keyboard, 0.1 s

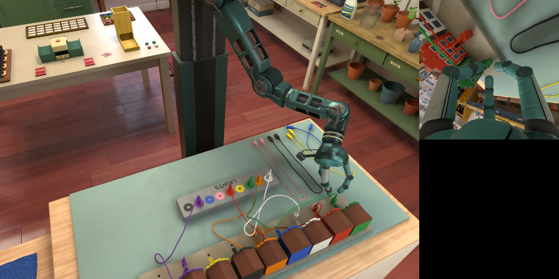R 398 788 581, 16 87 -47, 69 24 69, 23, tips 0 -20 152, 17 10 152, -17 10 152. Base. Camera 1708, 0 70 72, 100 0 0

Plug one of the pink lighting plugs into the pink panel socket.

> a1 r16 w2 i3 j1 x1
